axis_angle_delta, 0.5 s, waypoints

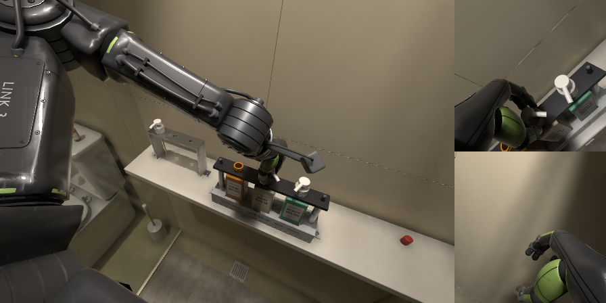R 436 -166 690, 26 5 -96, 95 16 26, 52, tips 15 13 124, 24 81 126, 6 80 125, -10 40 66, -21 39 59. L 418 77 166, 0 1 -100, -98 19 0, 23, tips 15 -28 124, 24 -67 125, 6 -64 125, -10 -42 57, -22 -41 52. Base. Head 25 44. Camera 97 35 536, 66 30 -69, 42 -91 0

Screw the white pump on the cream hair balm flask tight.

right position: 0.0 0.0 0.0; rotation: -0.96 -0.24 -0.12 0.1; gripper: 5.2; thumb: 0.0 0.0 0.0; middle: 0.0 0.0 0.0; little: -0.1 0.0 0.0
left position: 0.2 0.0 0.0; rotation: -0.01 -0.01 -1.00 33.2; gripper: 0.8; thumb: 0.0 -1.3 -0.3; index: -0.1 0.7 -0.2; middle: 0.0 0.4 -0.1; ring: 0.0 0.0 0.0; little: 0.0 0.0 -0.1
base: 0.0 0.0 0.0
head: -0.1 0.0
